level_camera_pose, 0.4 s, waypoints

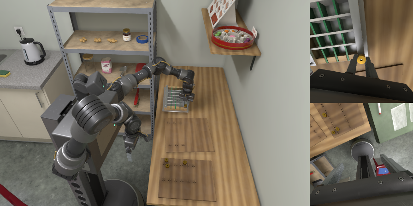R -112 937 711, 0 100 0, -25 0 -97, 110. L 236 1204 1344, 0 100 0, 90 0 -43, 23. Base. Camera 1268, -1 66 75, 100 1 0
R472734428500600500475500403110 L559801586500600500590500457023 B500500500

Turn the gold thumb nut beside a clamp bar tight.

L559801586500600500523500403000
